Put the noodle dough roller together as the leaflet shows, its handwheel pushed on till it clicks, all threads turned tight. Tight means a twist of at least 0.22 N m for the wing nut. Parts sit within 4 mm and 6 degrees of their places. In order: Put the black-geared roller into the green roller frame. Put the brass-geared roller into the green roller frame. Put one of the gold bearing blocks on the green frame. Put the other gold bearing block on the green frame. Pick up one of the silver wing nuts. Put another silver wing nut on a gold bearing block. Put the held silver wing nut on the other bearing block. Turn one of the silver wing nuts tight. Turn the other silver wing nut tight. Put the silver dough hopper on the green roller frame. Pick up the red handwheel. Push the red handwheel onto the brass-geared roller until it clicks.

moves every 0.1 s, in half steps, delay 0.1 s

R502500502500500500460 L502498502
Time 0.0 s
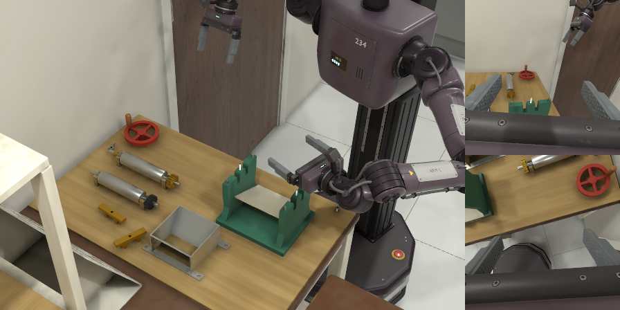C543 R493784661477590463428510569110e546718755 L540775551439507579578495562110e648781539

R494504502496500502460 L510492496
R480512504490502506460 L522484484500502498500
R462522506482504510500 L538476474
R444530506476504514460 L554468466498500498500e534450494
R434536506470504516462 L558470468e542448498
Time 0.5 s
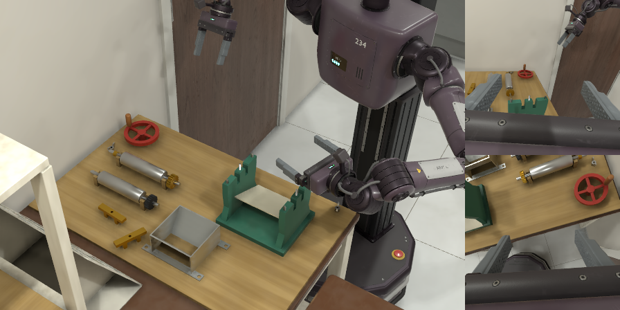C543 R487788662472585455429514569080e546723758 L546772546439508579579494561110e650777538

R430538506468504518500 L550478476500498502500e534470500
R428538504468504518500 L530488488502498504500e522490504
R426538500468504518500 L512496496
R426540498466504520500
R428540494466502520500
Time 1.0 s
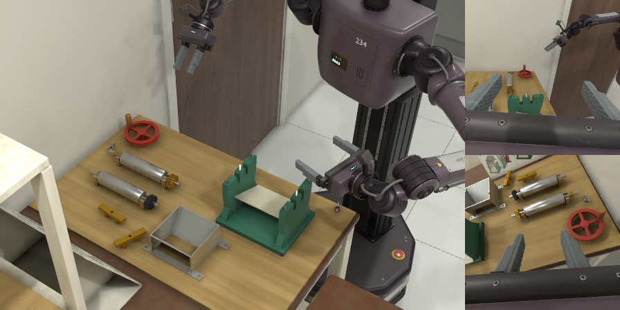C543 R467799662459562434428522566049e545732762 L555768541438507578578495562110e659770539

R430538490468500520500
R430538484468500520500
R434538472468496520500
R438538458468492520500
R448534438474486520500
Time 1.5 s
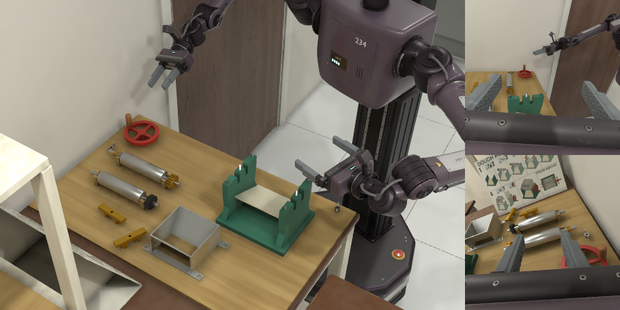C543 R448810656452531418422528556049e529745760 L554768541438507578578494562110e658770539

R462528416480480518500
R484518402488476514500
R504508394498474512500
R520498394506474510500
R532492396512474506500
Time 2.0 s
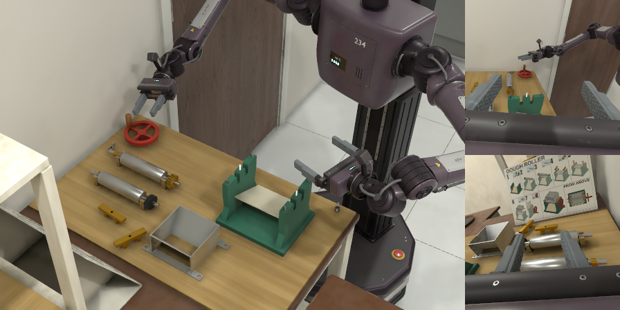C543 R441816631468516407409522535049e509763746 L554768541438507578578494562110e659770539

R536490402518474506500
R538492404522472508500
R532496414522474510500
R526500426522474512500
R520502438524476514500e466496438
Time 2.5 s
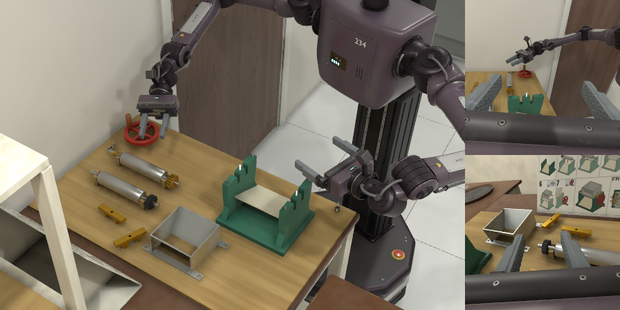C543 R450815605490531406401510514049e499769733 L554768541438507578578494562110e659770539

R514504450524478518500
R510506460524478520500
R508512468522478520500 L502498504
R502512474522480520500
R498514480522482522500
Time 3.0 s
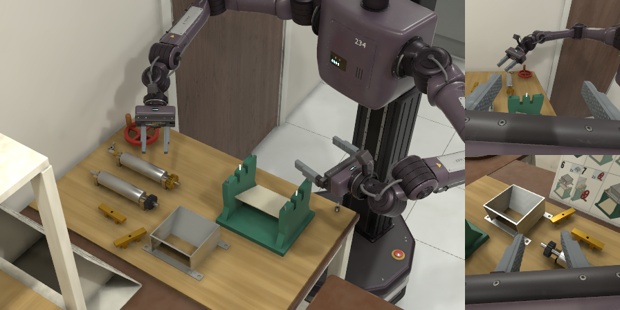C543 R453817592503551414401492492049e492767718 L554768541438507578578494562110e659770539

R494512486522482524500
R492516492522482524500
R490516496520482524500
R488518500520484526500
R486518504520484526500
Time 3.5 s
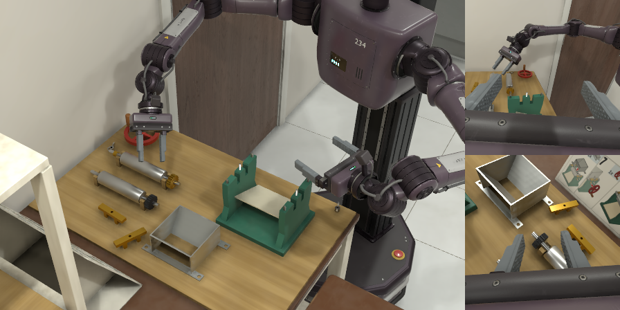C543 R450822589503568427408474472049e488762705 L554768541438507578578494562110e659770539

R484518508520484526500
R480518512520484528500
R480520514520484528500
R480520516518486528500
R478520516518486528500
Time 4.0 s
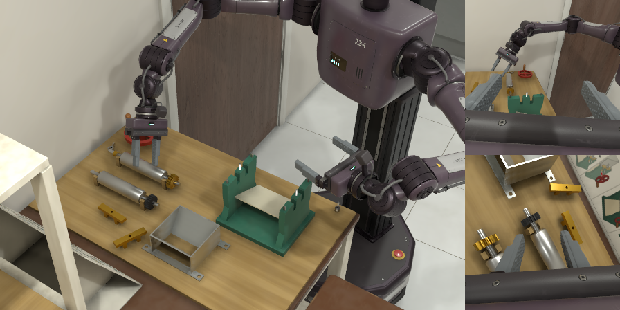C543 R445828591494580440423459452049e487757697 L554768541438507578578494562110e659770539

R476520520518486528500
R476518522518486528500
R476520524516486528500
R474520524516486528500
R478516520514488524500
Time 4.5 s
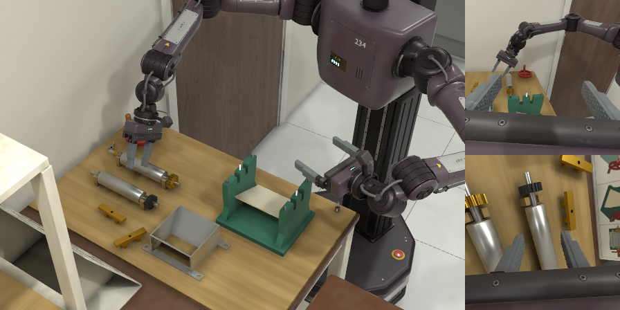C543 R438834596479585452443450435049e487754694 L554768541438507578578494562110e659770539

R484510516510492518500
R492506512506496510500
R498502506502498504500
hold
R502498502
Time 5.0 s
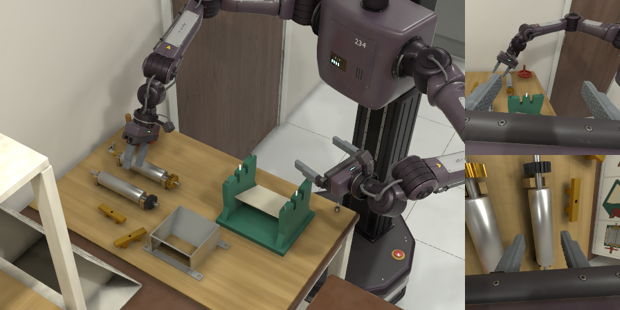C543 R435836599472586457453448428049e487754693 L554768541438507578578494562110e659770539

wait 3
R502498504 L502498508
hold
hold
L502498504
R502498502
R502500502
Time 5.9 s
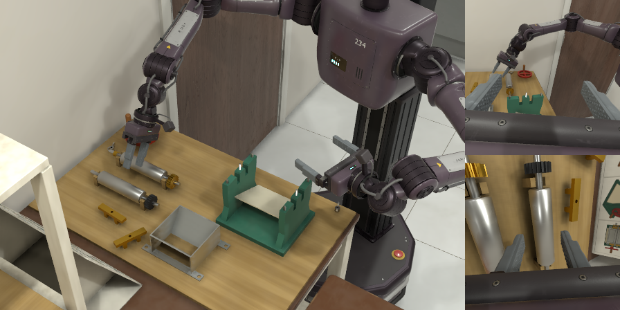C543 R435836599472586457453448428049e487753694 L554768541438507578578494562110e659770539

R498510496
R492522490
R486536484
R484546478
R484552476
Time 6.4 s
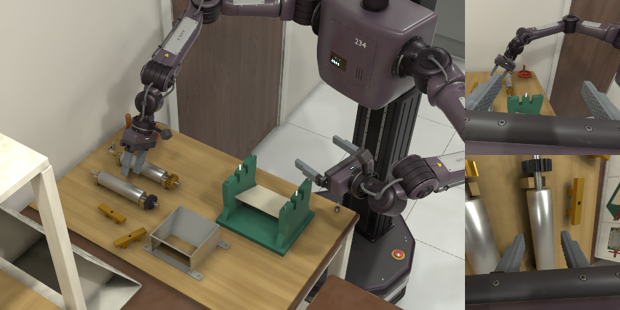C543 R432842596472586457453449428049e487756689 L554768541438507578578494562110e659770539

R484548478500502502500
R488536482
R492524488
R496512496
hold
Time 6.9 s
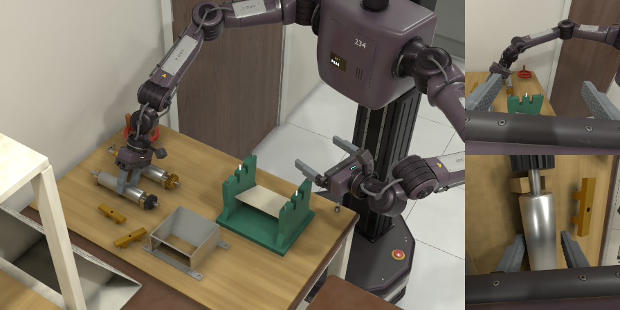C543 R429853590471586457452449429049e489763678 L554768541438507578578494562110e659770539

hold
R502498502500500500460
R502498502500500500460
R502498502500500500460
hold
R500496502498500500460
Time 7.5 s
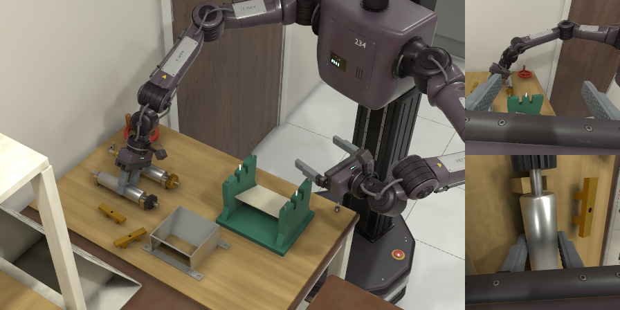C543 R429853590471586458452449429039e489764678 L554768541438507578578494562110e659770539

hold
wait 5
R500478502
R502454502
R502426500
R512406500
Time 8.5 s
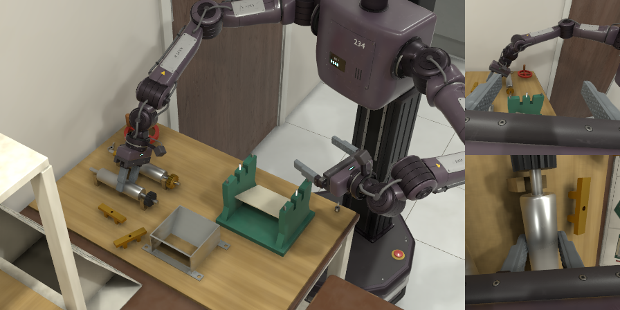C543 R429849590472586457452449429039e489762679 L554768541438507578578494562110e659771539

R534402490496500504500
R554408478492500506500
R570420470490500506500
R578424466490500506500
R582428466490500506500e502474504
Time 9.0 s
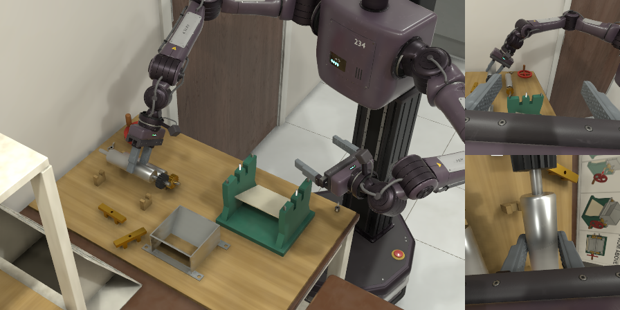C543 R441827585468582453453443432039e488751687 L554768541438507578578494562110e660770539

R584430466490500506500e504472496
R586436468492500508500e506472488
R588440468494500508500
R592444468494498506500
R592448470496500506500
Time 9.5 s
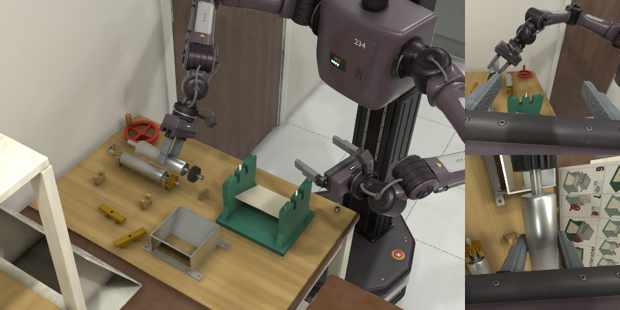C543 R464811576463577448457436436039e489744686 L554768541438507578578494562110e659771539

R594454470498500508500
R594456470500500508500
R598462474500500508500
R600468476500500508500
R602482478498500506500
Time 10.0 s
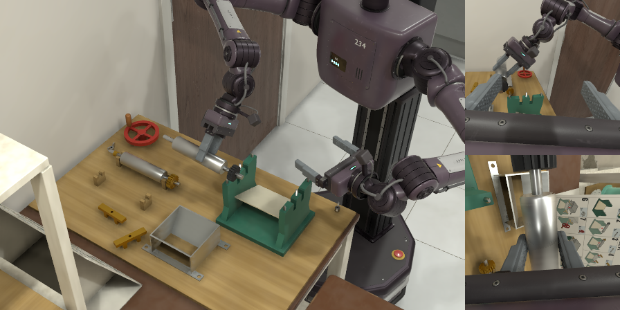C543 R490801567458574448460433437039e493737674 L554768541438507578578494562110e659771539

R602496480494498504500
R600512486492498502500
R598524490492498502500
R592534494490496502500
R582540498488496500500e524518454
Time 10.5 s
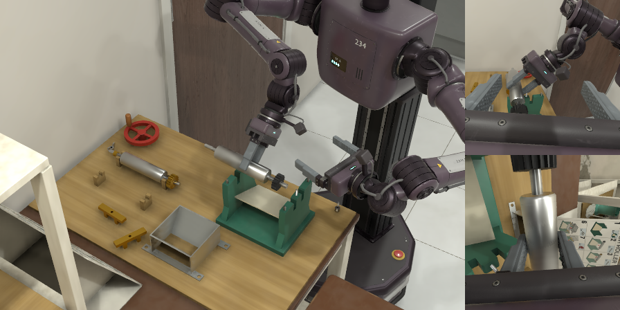C543 R517805561457570444463429440039e501735657 L554768541438507578578494562110e659771539

R564536502490498498500e518520464
R542526504492498498500e512516476
R520510506
hold
hold
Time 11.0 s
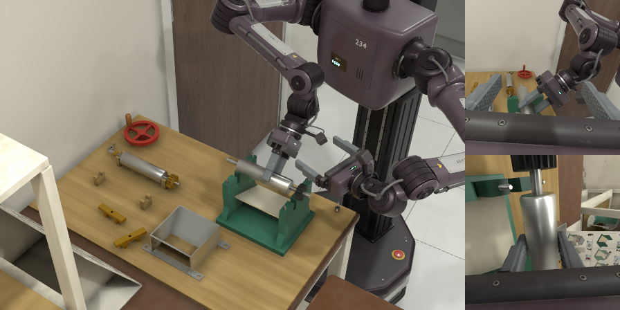C543 R529813561459567438463426444039e505739649 L554768541438507578578494562110e659771539

R502492504
R502496504
R502512504
R500528504498500504500
R500538502
R500540504
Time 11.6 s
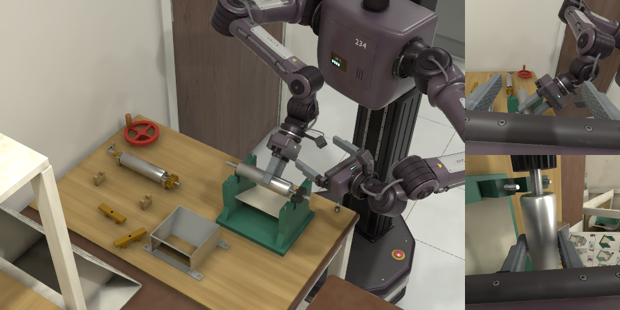C543 R529817561459567438463425444039e505741648 L554768541438507578578494562110e659771539

R500536506
R502528506
R502522504
R502516504
R500506506
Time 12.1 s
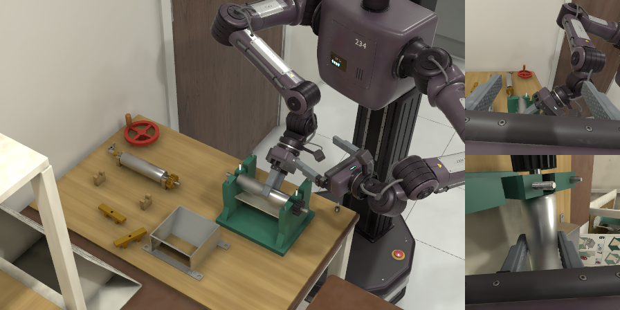C543 R529828560458566438464425445039e506747646 L554768541438507578578494562110e659771539

hold
R502494504
R502494504
R502498502500500500510
hold
hold
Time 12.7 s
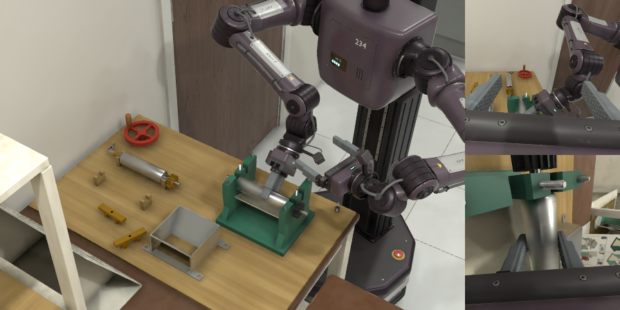C543 R529829560458566438463425445039e506748646 L554768541438507578578494562110e659771539

R500498504
hold
hold
R502498506
R508486516
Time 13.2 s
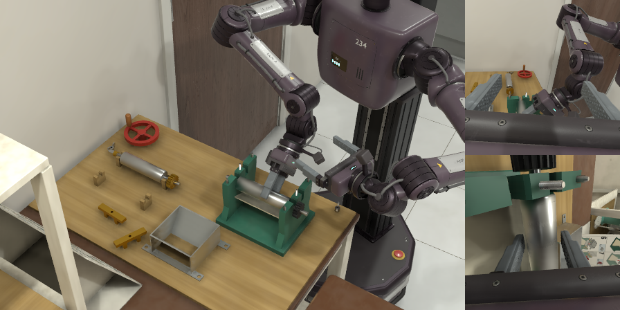C543 R529829560458566438463425445049e506748646 L555768541438507578578494562110e659771539

R516472528
R516454542498502502500
R508440554496504504500e506450510
R480432558490506510500e514416520
R452430558484510514500e520398530
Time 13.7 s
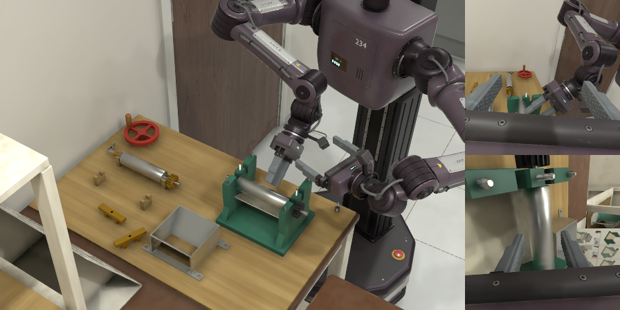C543 R532820569457565437464424446049e506741648 L554768541438507578578494562110e659771539

R436430556484512516500e528394538
R430432554484512516500e518410550
R424440554486508510500e488446578
R422450550490502504500e448486616
R422466544498494498500e433516650
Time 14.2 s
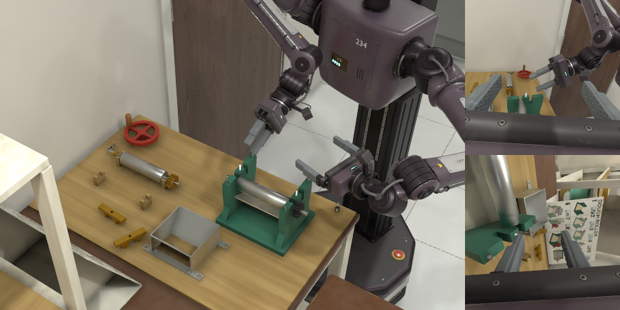C543 R515802583444549433470413461049e509717662 L555768541438507578578495562110e659771539

R426480536504488492500
R432490528508484486500e457552664
R438500520512480482500e469572642
R438512518514476480500e480582614
R434524522514478478500e492568584
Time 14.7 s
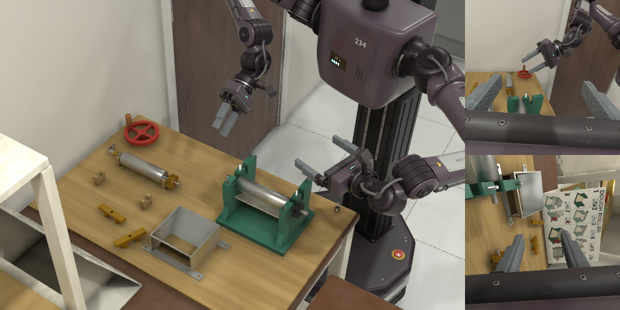C543 R495798592457557430467418454049e495728704 L554768541438507578578495562110e659770539

R428538530516480476500
R426548534518484476500
R426552538516488476500
R426556540516490478500
R428558542516492480500
